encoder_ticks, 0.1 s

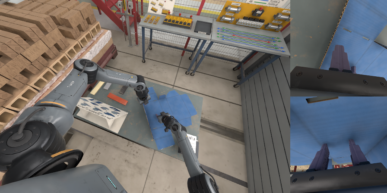R joints 38 1 -72 50 -27 -21 38, 509 131 21, 29 51 -81, -87 49 0, 50. L joints 68 47 -103 88 -53 -15 19, 481 278 96, 11 -7 -99, 94 -32 13, 0. Torso joints 629. Base. Head 41 62. Camera 209 42 893, 35 31 -88, 66 -75 0
2480,2058,1234,2622,1744,1808,2479,50,2824,2581,879,3054,1444,1878,2264,0,629,0,0,2048,2517,2753

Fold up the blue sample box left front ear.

2478,2051,1229,2605,1751,1812,2473,50,2821,2671,880,3111,1494,1878,2285,0,628,0,0,2048,2517,2753
